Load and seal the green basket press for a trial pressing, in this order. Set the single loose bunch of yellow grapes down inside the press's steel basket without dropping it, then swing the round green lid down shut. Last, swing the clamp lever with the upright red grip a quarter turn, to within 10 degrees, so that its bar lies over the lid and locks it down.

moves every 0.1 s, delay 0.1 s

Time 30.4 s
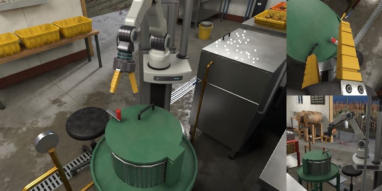C537 R473628427484592464402480494101e508542503

hold
hold
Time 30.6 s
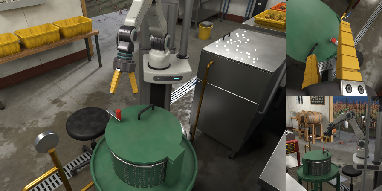C537 R473628427484592464402480494101e508542503

hold
hold
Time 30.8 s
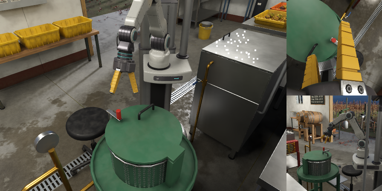C537 R473628427484592464402480494101e508542503

done
